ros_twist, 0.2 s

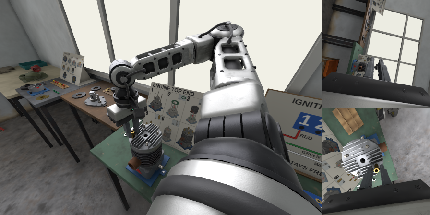R 325 -295 212, 0 0 -100, 23 97 0, 21. L 480 269 219, 36 -93 0, 0 0 100, 13. Base. Head -60 34. Camera 84 -77 527, 41 -72 -57, -87 -50 0

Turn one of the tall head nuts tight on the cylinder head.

right_twist: {linear: {x: 0.000, y: -0.001, z: -0.002}, angular: {x: 0.00, y: 0.00, z: 0.62}}
right_gripper: {position: 0.021}
left_twist: {linear: {x: 0.000, y: 0.000, z: 0.000}, angular: {x: 0.00, y: 0.00, z: 0.00}}
left_gripper: {position: 0.013}
cmd_vel: {linear: {x: 0.000, y: 0.000}, angular: {z: 0.00}}
head: {pan: 0.00, tilt: 0.00}
